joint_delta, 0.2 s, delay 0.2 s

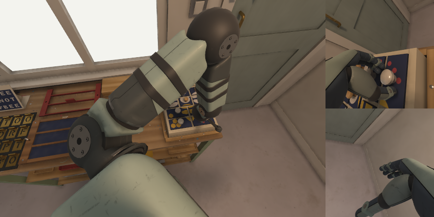R joints 153 -12 -61 123 -57 -9 -17, 430 -358 359, 0 0 -100, 100 0 0, 81, tips 13 -10 103, 18 89 104, 3 90 105, -11 90 102. L joints 124 -8 17 120 29 28 32, 472 145 105, 0 0 -100, -97 -22 0, 40, tips 12 -13 104, 20 -66 106, 5 -66 105, -9 -34 55. Torso joints 794. Base. Head 47 58. Camera 101 49 712, 36 38 -85, 73 -69 0

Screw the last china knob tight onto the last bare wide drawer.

R499500501500500501500500 L418465637326810181897501t500500500i500499500m500500500r500500500 B500500500 E500500
